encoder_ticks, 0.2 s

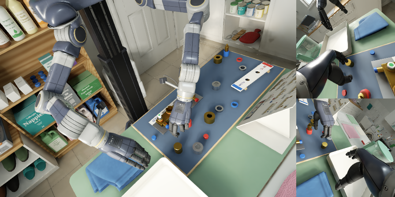R joints 65 59 -67 80 74 -72 -32, 543 -337 190, 0 0 -100, 82 57 0, 96, tips 15 -12 123, 21 106 124, 4 106 125, -13 107 122, -28 104 102. L joints 2 80 -108 55 109 -36 -27, 547 -111 116, -1 1 -100, -33 94 1, 44, tips 16 -17 124, 24 -76 125, 6 -77 125, -10 -40 66, -22 -39 60. Torso joints 706. Base. Camera 894 -388 780, -62 33 -71, 64 74 -22
2792,2717,1289,2957,2885,1226,1681,96,15,-12,123,21,106,124,4,106,125,-13,107,122,-28,104,102,2072,2958,821,2676,3288,1640,1741,44,16,-17,124,24,-76,125,6,-77,125,-10,-40,66,-22,-39,60,706,0,0,2048

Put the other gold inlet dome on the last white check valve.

2792,2717,1289,2958,2884,1226,1682,96,15,-12,123,21,106,124,4,106,125,-13,107,122,-28,104,102,1953,2997,685,2615,3184,1743,2127,45,15,-17,124,24,-76,125,6,-76,125,-10,-40,65,-21,-39,60,706,0,0,2048
